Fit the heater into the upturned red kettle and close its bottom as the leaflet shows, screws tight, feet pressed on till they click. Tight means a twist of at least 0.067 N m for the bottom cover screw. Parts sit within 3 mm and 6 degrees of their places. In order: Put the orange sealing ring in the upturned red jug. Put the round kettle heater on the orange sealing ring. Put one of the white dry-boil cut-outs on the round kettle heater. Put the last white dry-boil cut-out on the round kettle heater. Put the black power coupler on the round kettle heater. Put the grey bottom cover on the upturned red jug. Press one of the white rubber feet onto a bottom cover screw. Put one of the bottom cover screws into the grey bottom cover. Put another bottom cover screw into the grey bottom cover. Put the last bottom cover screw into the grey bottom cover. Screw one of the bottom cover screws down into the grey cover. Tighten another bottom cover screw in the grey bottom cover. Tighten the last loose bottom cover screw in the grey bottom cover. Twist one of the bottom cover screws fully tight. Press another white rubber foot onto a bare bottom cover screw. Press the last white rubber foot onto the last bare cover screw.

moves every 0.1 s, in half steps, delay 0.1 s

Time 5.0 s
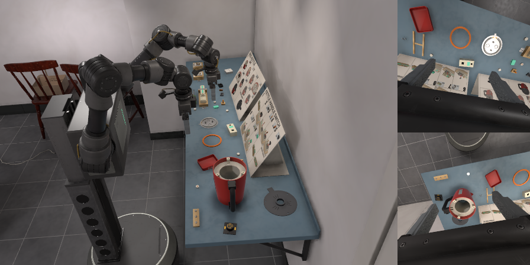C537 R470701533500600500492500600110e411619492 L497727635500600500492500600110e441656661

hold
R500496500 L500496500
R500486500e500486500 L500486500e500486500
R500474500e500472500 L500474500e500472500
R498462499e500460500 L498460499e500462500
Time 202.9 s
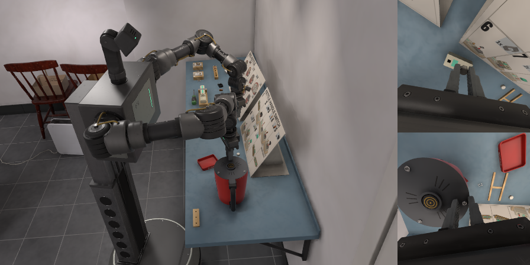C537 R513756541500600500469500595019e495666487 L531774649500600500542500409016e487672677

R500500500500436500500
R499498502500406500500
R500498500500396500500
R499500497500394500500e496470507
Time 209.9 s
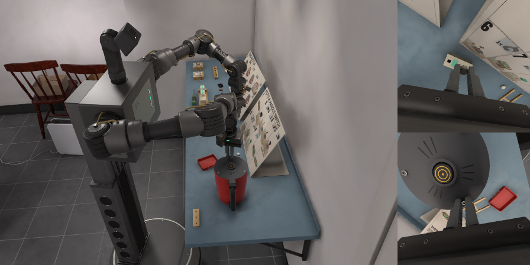C537 R514756542500600500408500540008e495664488 L531774649500600500542500409016e487672677

R497498501500614500500e500500500
R500498500502606501511e501498496
R500498500500566500500
R500498500500524500500
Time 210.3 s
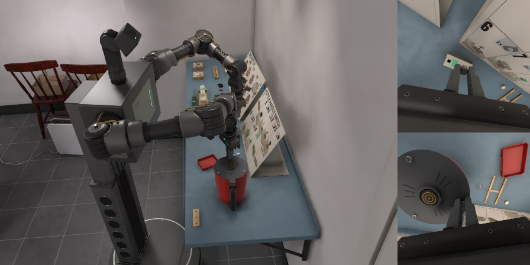C537 R513756542500600501463500593012e495664488 L531774649500600500542500409016e487672677

hold
R499500497500492500500
R498500499500456500500
R498500499500418500500
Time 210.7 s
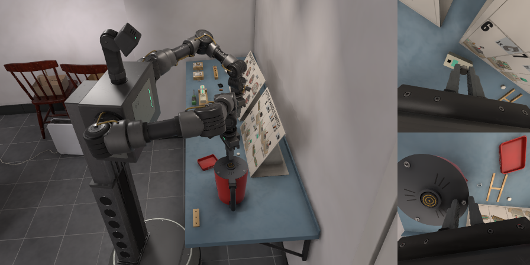C537 R513756542500600500461500592019e495665488 L531774649500600500542500409016e487672677

R500500500500398500500e496472509
R500500500500394500500
R500498500500396500500
R498500499500396500500
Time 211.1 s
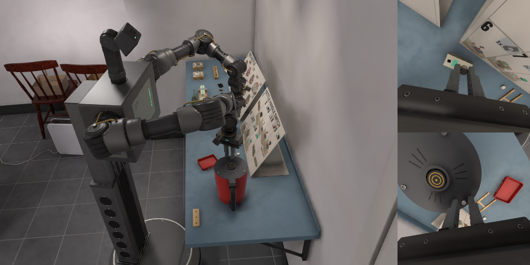C537 R513756542500600500405500533019e494659490 L531774649500600500542500409016e487672677

R500500500500396500500e492468516
R498500499500396500500e494478513
R500498500500394500500
R500498500500394500500e500500500
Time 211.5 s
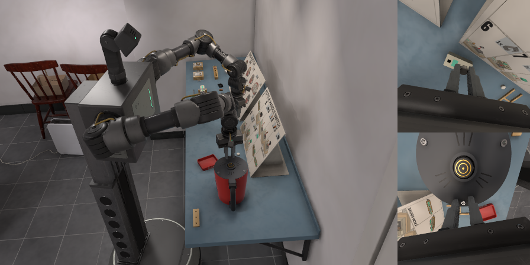C537 R513756542500600500406500466019e493655493 L531774649500600500542500409016e487673677

R501500498500396500500
R499500497500398500500e501502498
R500500500500396500500e502504494
R500500500500396500500
